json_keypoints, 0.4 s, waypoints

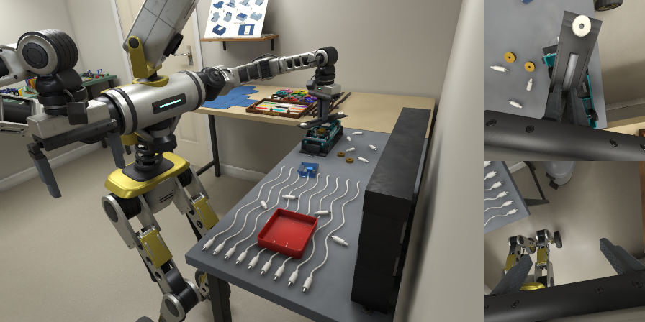R 296 -338 258, 0 0 -100, 0 -100 0, 110. L 353 481 130, 0 0 -100, -94 34 0, 11. Base. Camera 825 -531 510, -59 68 -45, 78 63 -7
{"right": {"points": [296.4, -337.5, 378.4, 296.5, -272.6, 258.3, 296.4, -402.6, 258.4]}, "left": {"points": [353.3, 480.5, 249.9, 338.6, 486.1, 129.9, 367.7, 475.7, 129.8]}, "base": [0.0, 0.0, 0.000]}

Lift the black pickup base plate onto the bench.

{"right": {"points": [296.1, -337.6, 378.4, 296.2, -272.6, 258.4, 296.1, -402.6, 258.4]}, "left": {"points": [371.7, 430.3, 237.5, 365.0, 438.5, 117.6, 378.5, 423.7, 117.5]}, "base": [-0.1, -0.1, 0.000]}
